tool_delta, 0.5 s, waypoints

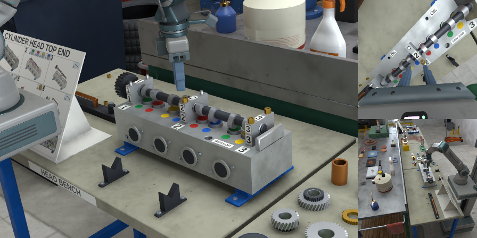R -43 497 1252, 0 100 1, 13 1 -99, 32. Base. Camera 712, -4 43 90, 100 9 0

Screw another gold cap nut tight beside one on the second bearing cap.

R467424481499499404500 B500500500
